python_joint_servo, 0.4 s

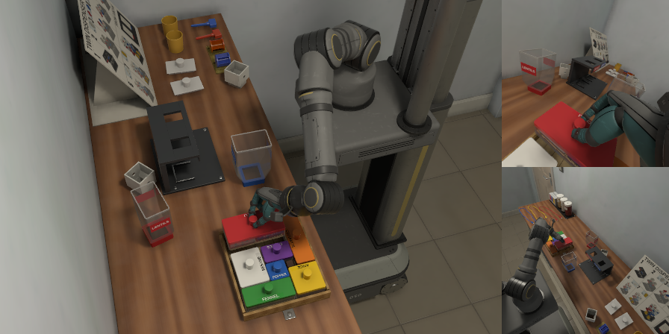R joints -36 54 36 77 112 -92 -2, 427 326 949, 47 4 -88, 13 -99 3, 6, tips 13 24 105, 13 49 106, 5 38 55. Torso joints 587. Base. Camera 629 989 1962, -18 -61 -77, -96 29 -1
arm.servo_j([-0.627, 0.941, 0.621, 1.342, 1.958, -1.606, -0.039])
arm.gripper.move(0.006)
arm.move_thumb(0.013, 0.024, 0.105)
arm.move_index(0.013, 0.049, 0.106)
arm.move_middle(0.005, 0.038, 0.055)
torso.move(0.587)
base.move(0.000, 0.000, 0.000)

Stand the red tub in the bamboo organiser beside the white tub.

arm.servo_j([-0.638, 0.968, 0.614, 1.331, 1.950, -1.597, -0.025])
arm.gripper.move(0.000)
arm.move_thumb(0.014, 0.033, 0.103)
arm.move_index(0.014, 0.040, 0.103)
arm.move_middle(0.005, 0.037, 0.055)
